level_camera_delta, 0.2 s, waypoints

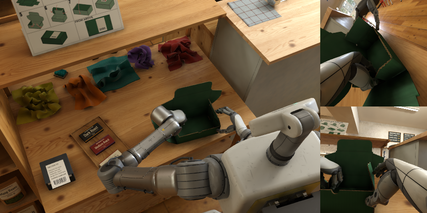R 348 1355 908, -67 63 39, -1 -53 85, 74, tips 11 8 135, 24 99 136, 6 97 135, -11 97 131. L 144 1414 914, -11 97 22, -89 0 -46, 0, tips 17 -41 134, 24 -56 133, 6 -55 132, -12 -54 130. Base. Camera 1433, 4 81 59, 100 -5 0

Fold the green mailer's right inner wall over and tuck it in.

R495501498505497486485t500504500i500497500m500500500r500497500 L501512498499500500500t502478492i499507498m500500500r500500500 B500500500
